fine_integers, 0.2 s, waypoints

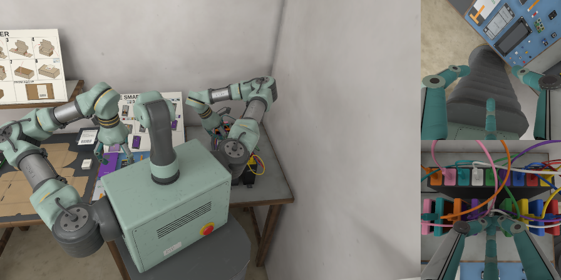R 376 -437 177, -23 -45 -87, -58 78 -25, 0, tips 0 -6 146, 6 4 148, -6 4 148. L 319 42 339, 0 0 -100, 74 -67 0, 81, tips 0 48 146, 42 -24 146, -42 -25 147. Base. Camera -401 162 1002, 62 -43 -66, -55 -83 2
37649,-43749,17699,7842,-26152,5292,0,0,-632,14621,609,433,14752,-575,393,14782,31914,4196,33891,28674,12736,-24,8106,0,4849,14632,4176,-2424,14634,-4219,-2457,14651,0,0,0

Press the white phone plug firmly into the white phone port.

37565,-43980,17467,7731,-26159,5276,0,0,140,14231,-591,-367,13952,725,-407,13982,31847,4169,33922,28678,12739,-7,8135,0,4876,14634,4196,-2434,14669,-4196,-2448,14694,14,17,0
